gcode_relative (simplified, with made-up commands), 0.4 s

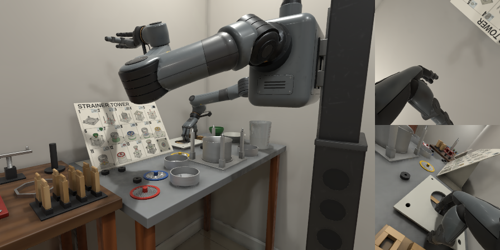R 648 -279 21, 0 0 -100, 10 100 0, 46, tips 16 11 124, 26 73 125, 6 74 125, -13 41 58. L 653 231 512, 81 59 4, -59 81 -7, 96, tips 17 13 122, 29 -106 123, 6 -107 125, -18 -107 121. Base. Camera -131 775 312, 60 -79 -15, -80 -60 0

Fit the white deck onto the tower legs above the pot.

T1 G91 G1 X-3.4 Y1.1 Z55.1 A-0.3 B0.0 C3.2 S31.5
T1 M100 (thumb) 0.4 2.3 -1.0
T1 M100 (index) -0.5 -1.4 -0.4
T1 M100 (middle) 0.0 -0.9 -1.1
T1 M100 (ring) -0.1 0.5 -0.9
